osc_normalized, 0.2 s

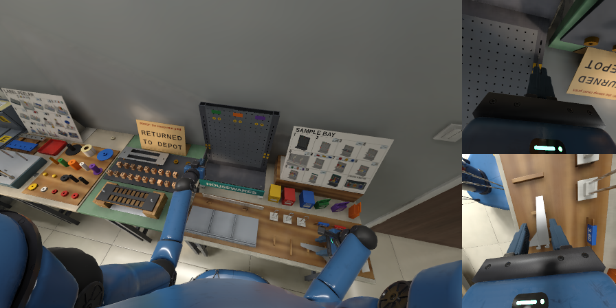R 300 -366 71, 3 26 -97, 99 -12 0, 43. L 643 203 169, 90 -11 -43, 12 99 0, 2. Base. Camera 106 6 925, 62 5 -78, 8 -100 0

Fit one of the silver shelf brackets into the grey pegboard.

[0.000, 0.000, 0.000, 0.000, 0.000, 0.000, 0.09, 0.000, 0.003, 0.000, 0.000, -0.004, -0.001, 0.57, 0.000, 0.000, 0.000]
